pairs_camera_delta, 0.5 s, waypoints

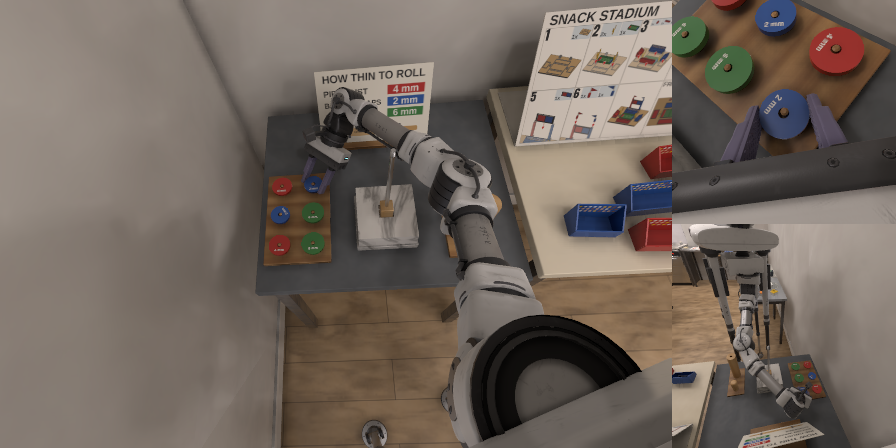R -60 -108 917, -40 81 44, -77 -55 32, 49. Camera 809, -8 -42 -90

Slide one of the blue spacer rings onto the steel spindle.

position x=-1 y=-11 z=-24 rotation rx=+0.1 ry=+0.0 rz=+0.0 grip=-4
